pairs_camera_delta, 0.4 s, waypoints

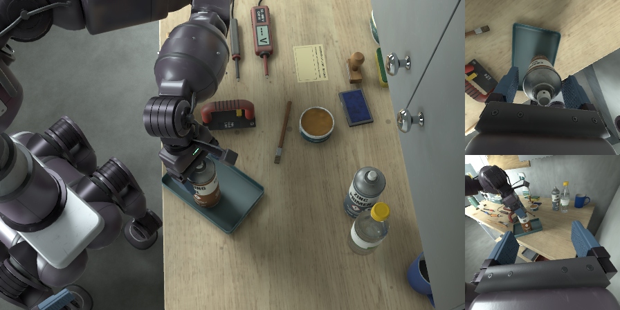R -242 269 893, 79 -55 28, 61 69 -38, 94. L -63 30 1108, 28 55 78, -62 73 -29, 78. Camera 1175, -5 -40 -91

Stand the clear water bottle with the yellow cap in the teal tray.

R: position x=+0 y=+0 z=+0 | L: position x=+47 y=+2 z=-56 rotation rx=-3.2 ry=+3.7 rz=-4.6 grip=+16
